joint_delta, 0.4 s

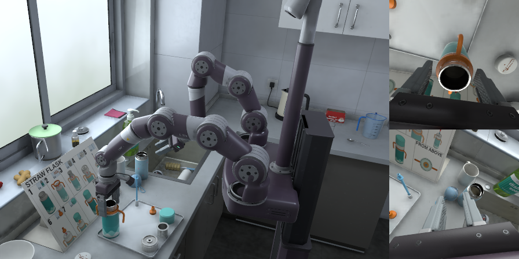R joints 2 28 27 132 0 -59 149, 464 -203 230, 78 -3 -62, 29 -87 41, 34. L joints -6 57 21 58 0 45 -3, 568 131 135, -1 0 -100, 16 99 -1, 80. Torso joints 836. Base. Camera 104 1162 995, 13 -90 -42, -98 -18 6

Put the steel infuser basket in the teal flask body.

R500500500501500499500500 L497450503532494513522500 B500500500
